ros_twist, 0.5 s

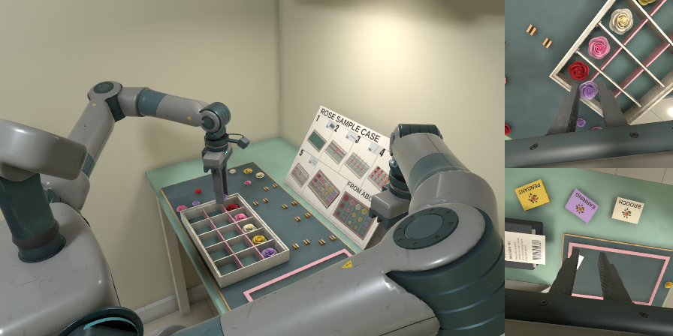R 627 -255 173, 0 0 -100, -99 13 0, 34. L 536 289 85, 0 1 -100, -75 -66 -1, 32. Base. Camera 76 -582 727, 48 73 -49, 82 -57 -5

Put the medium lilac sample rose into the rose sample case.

right_twist: {linear: {x: 0.000, y: -0.001, z: 0.000}, angular: {x: 0.00, y: 0.00, z: 0.00}}
right_gripper: {position: 0.034}
left_twist: {linear: {x: -0.059, y: -0.220, z: 0.000}, angular: {x: 0.01, y: -0.01, z: -0.07}}
left_gripper: {position: 0.026}
cmd_vel: {linear: {x: 0.000, y: 0.000}, angular: {z: 0.000}}
